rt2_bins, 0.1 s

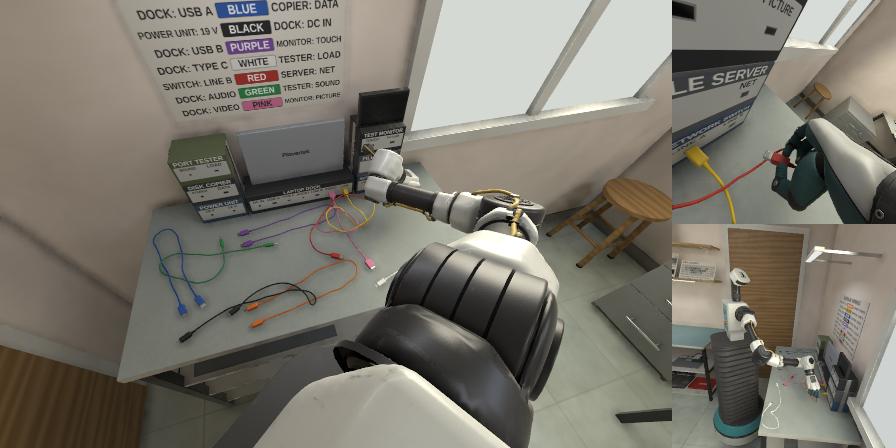R 284 -686 875, 6 -6 -100, -31 -95 4, 3, tips 19 33 107, 18 59 109, 6 45 63, -10 43 56, -22 42 51. Base. Head -50 50. Camera 45 -66 1493, 40 -49 -78, -77 -64 1

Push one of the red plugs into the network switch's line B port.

0 136 122 124 120 114 118 255 128 128 128 128 128 128 128 128 128 128 128 128 128 128 128 128 128 128 128 128
